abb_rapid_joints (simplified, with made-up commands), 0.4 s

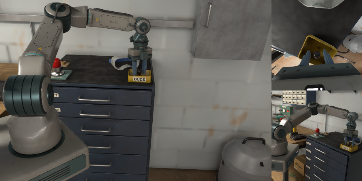R joints 124 -63 100 89 63 81 71, 605 124 36, 0 0 -100, 98 -17 0, 43. Torso joints 542. Base. Camera -101 -628 425, 61 67 -43, 75 -66 3
MoveAbsJ [124.3,-62.9,100.3,89.0,62.6,81.5,71.3], v10, fine, tool0;
g_MoveTo 42.9;
Set_torso [542.3];
Set_base [0.0,0.0,0.0];

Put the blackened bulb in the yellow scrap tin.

MoveAbsJ [124.3,-59.9,97.6,86.0,59.4,85.6,73.0], v150, fine, tool0;
g_MoveTo 61.9;
Set_base [0.1,0.0,0.0];
